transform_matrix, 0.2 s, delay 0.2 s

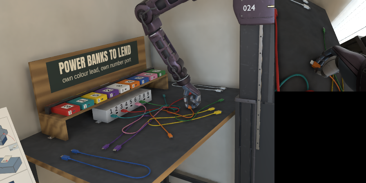R -90 -349 855, 13 -16 -98, -61 76 -21, 12, tips 12 27 104, 20 51 106, 6 52 105, -8 34 53, -17 33 48. Base. Camera 1058 238 1322, -76 -58 -29, -59 81 -9
matrix: -0.778 -0.615 0.133 -0.090 -0.629 0.760 -0.164 -0.349 0.000 -0.211 -0.977 0.855; gripper: 0.012; thumb: 0.012 0.027 0.104; index: 0.020 0.051 0.106; middle: 0.006 0.052 0.105; ring: -0.008 0.034 0.053; little: -0.017 0.033 0.048
base: 0.000 0.000 0.000

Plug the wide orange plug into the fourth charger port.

matrix: -0.777 -0.621 0.099 -0.091 -0.629 0.769 -0.113 -0.348 -0.005 -0.150 -0.989 0.853; gripper: 0.000; thumb: 0.014 0.036 0.102; index: 0.020 0.047 0.104; middle: 0.005 0.049 0.104; ring: -0.008 0.034 0.049; little: -0.018 0.033 0.045
